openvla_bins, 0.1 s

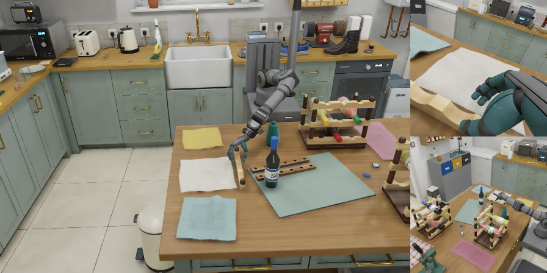R 149 104 1503, 4 100 1, -100 4 0, 34, tips 13 16 104, 20 62 105, 5 63 105. Base. Camera 908, -4 -86 -51

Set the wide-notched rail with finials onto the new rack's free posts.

128 129 128 128 128 128 107 128 128 128 128 128 128 128 128 128 128 128 128
